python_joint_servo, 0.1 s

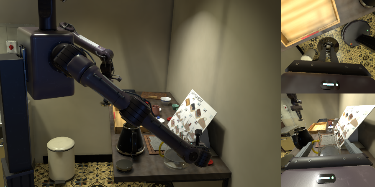R joints 47 46 -85 34 14 78 -114, 590 -333 1025, 37 91 -18, 92 -38 0, 110. L joints 103 52 -127 97 -63 5 -99, 480 301 1051, 0 0 -100, -80 -60 0, 13. Torso joints 928. Base. Camera -252 -1192 1640, 53 79 -31, 84 -54 6
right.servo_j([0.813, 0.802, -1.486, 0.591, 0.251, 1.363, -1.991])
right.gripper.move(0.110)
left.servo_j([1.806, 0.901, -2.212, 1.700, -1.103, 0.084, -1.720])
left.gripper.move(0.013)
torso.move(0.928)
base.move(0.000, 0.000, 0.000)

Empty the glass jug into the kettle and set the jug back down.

right.servo_j([0.812, 0.804, -1.486, 0.597, 0.251, 1.356, -1.990])
left.gripper.move(0.000)
